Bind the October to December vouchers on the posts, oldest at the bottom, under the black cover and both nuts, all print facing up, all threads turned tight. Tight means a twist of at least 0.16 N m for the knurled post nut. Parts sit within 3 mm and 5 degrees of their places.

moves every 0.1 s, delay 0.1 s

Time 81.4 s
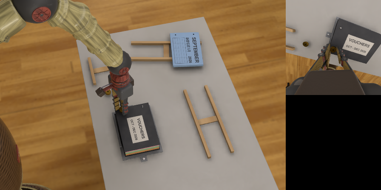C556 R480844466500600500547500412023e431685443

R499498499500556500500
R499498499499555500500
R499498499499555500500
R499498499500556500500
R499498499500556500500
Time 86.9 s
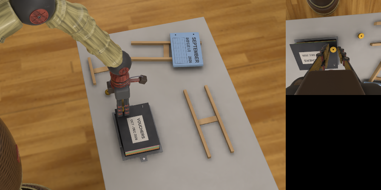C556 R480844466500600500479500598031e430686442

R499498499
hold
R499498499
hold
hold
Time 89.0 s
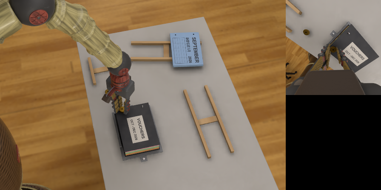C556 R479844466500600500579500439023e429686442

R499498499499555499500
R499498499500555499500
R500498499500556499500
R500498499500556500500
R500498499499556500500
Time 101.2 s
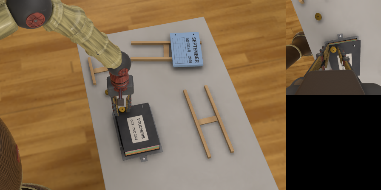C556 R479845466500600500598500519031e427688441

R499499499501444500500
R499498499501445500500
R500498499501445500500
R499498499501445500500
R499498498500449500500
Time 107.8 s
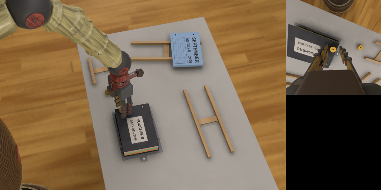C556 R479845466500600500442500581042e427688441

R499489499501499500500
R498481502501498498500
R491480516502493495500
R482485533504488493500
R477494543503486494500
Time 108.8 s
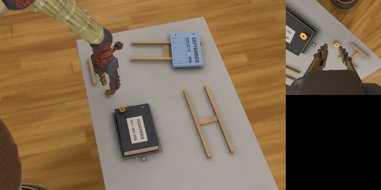C556 R466844493503600502419501558042e417686455

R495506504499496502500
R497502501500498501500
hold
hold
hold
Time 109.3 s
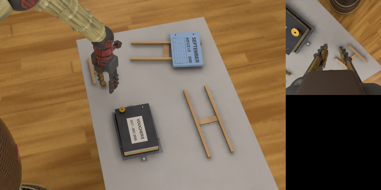C556 R464847496500600500416500554042e418691459

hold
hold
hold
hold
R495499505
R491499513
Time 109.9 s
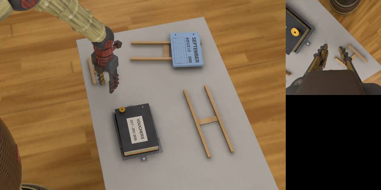C556 R464847496500600500416500554042e418691459

R487498519
R485498522
R487498517500500500500
R491498511
R495498505
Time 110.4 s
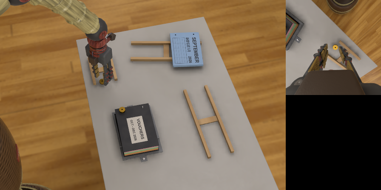C556 R458847506500600500416500554042e414692465

R497498502
hold
hold
R499499499
hold
hold
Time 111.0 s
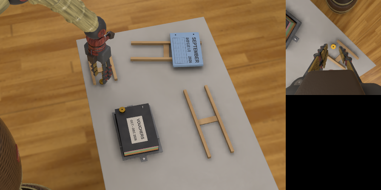C556 R457847508500600500416500554042e413692466

hold
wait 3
R499498499500479500500
R499498499500458500500
R499498499501450500500
R499498499501450500500
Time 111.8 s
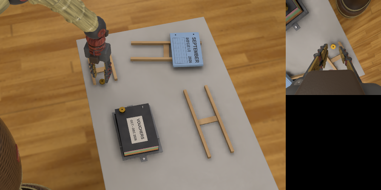C556 R457847508500600500401500517042e413692466

R500498499500450500500
R500498499500450501500
R499498499501450501500
R499498498501450500500
R499498498501450500500
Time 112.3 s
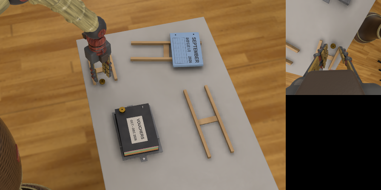C556 R457847508500600500429500430042e413692466

R499498499500450500500
R499498499500450500500
R499500499501454500500
R500508499501471500500
R500517498
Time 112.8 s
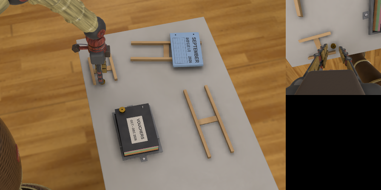C556 R457848508500600500509500400042e413692466

R500519499
R500515499500500500500
R499508499
hold
hold
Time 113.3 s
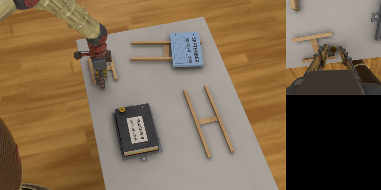C556 R457856508500600500513500401042e415699468

R499498498
R500498499500500500472
R500499499
Re504501505
hold
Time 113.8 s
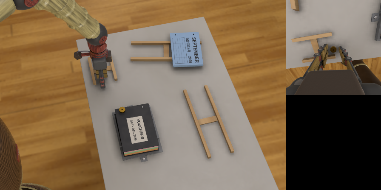C556 R458856508500600500513500401039e415699468

hold
hold
hold
hold
hold
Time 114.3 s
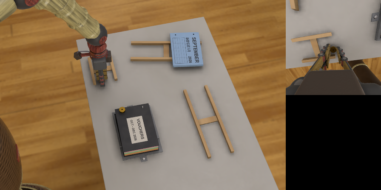C556 R457856508500600500513500401023e416699469

hold
R499496499
R499489499
R500482498501499498500
R506476493504496495500
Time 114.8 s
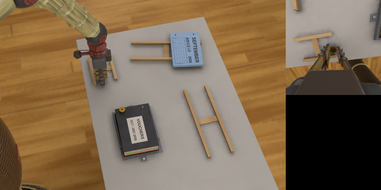C556 R458854508500600500513500401023e415698468

R513474487507492492500
R522476481508490489500
R527480476507489489500
R532483472503488490500
R535485468499487493500
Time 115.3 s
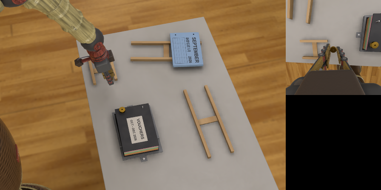C556 R468842499516598513530508405023e414686457

R536488467496487496500
R537490467495487499500
R534494467493488503500
R531496469492489507500
R526498474492490509500
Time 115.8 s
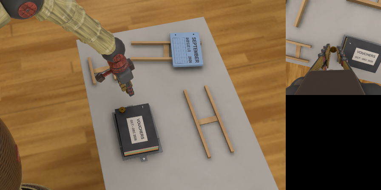C556 R487838481514599509552500415023e422684446

R521500480493492509500
R513501486495494506500
R507500490497496504500
R503499493499498502500
R502499496499499501500
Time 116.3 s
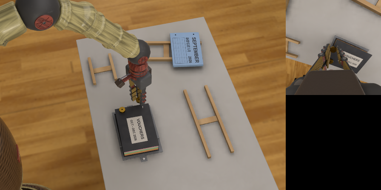C556 R496839473501600500562500422023e431691443

hold
R500498499500500500500
hold
R499498499
hold
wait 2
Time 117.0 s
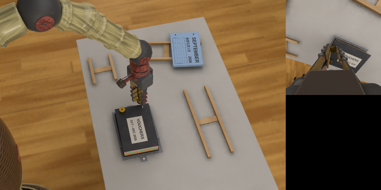C556 R497839472500600500562500422023e432692443

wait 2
R503501494
R507505490
R506507492
R503506496
R500505498
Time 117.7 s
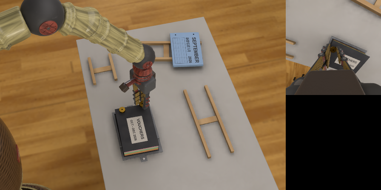C556 R499842470500600500562500422023e434695441

R498505498
R498504499
hold
hold
R499500499500522500500
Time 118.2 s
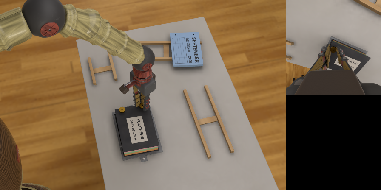C556 R499844469500600500562500422023e434696442

R499500499500545500500
R499500499500553500500
R499500498500554500500
R499499499500554500500
R499499499500554500500
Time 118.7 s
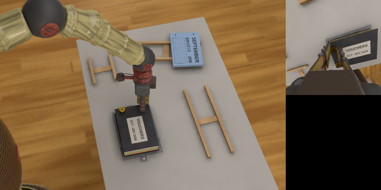C556 R499844469500600500485500401023e435697441

R499499499499554500500
R499500499499554500500
R499499499499554499500
R500499499499554499500
R500499499500554500500
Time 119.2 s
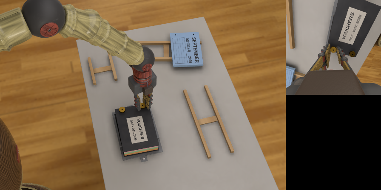C556 R499844469500600500409500460023e434696441

R500499499500553500500
R500499499500553500500
R500499499500554500500
R500499499499554500500
R501499499499550500500
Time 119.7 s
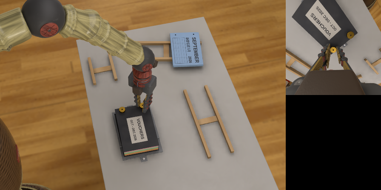C556 R499844469500600500417500555023e434697441

R501499499500531499500
R501499498500511499500
hold
hold
R501500498500500499510
R501500498500499499508
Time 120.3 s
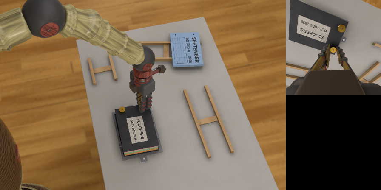C556 R499844469500600500443500582023e435697441

R501500498500498500500
R501500498500494500500
R500499498500477499500
R499497499501458499500
R498496500501448500500
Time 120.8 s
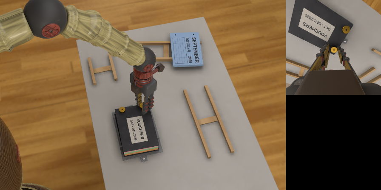C556 R500844469500600500425500566031e435697441

R498498499500445500500
R499498499500445500500
R499499499501445500500
R499498498501444500500
R499498498501444500500
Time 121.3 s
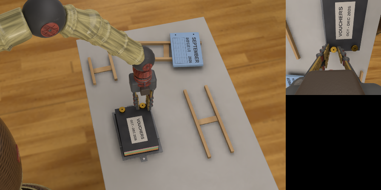C556 R499844469500600500405500469031e434697441

R500498499501445500500
R499499499500445500500
R499499499500445500500
R499498499501444500500
R499498498501444501500
